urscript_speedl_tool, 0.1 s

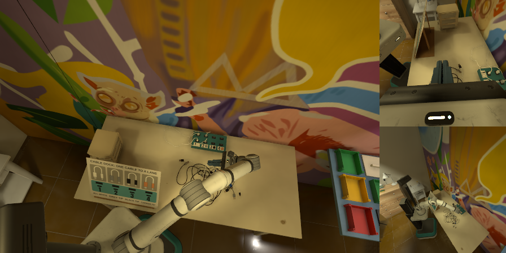R 175 1131 410, -84 53 16, 19 0 98, 1. Base. Camera 2194, 5 87 49, 100 -6 0

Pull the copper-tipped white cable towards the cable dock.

speedl(in_tool([0.000, 0.000, 0.000, 0.00, 0.00, 0.00]), a=5)
rq_move(255)
set_base([0.000, 0.000, 0.00])
